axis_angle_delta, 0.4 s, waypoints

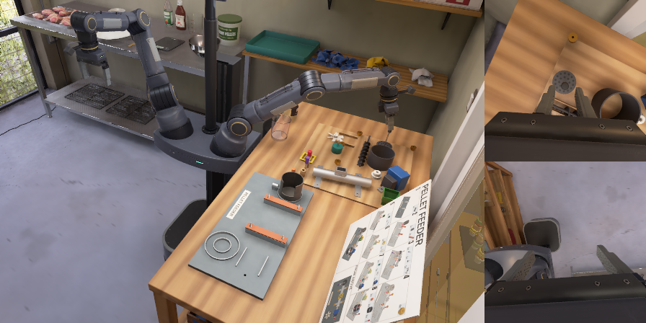R 297 -340 249, 0 0 -100, 0 -100 0, 110. L -200 780 121, -11 28 -95, 93 37 0, 35. Base. Camera 1247 737 910, -72 -31 -62, -44 90 5

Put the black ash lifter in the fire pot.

right position: 0.0 0.0 0.0
left position: -0.3 0.6 -2.3; rotation: -0.63 -0.70 -0.32 0.1
base: 0.0 0.0 0.0
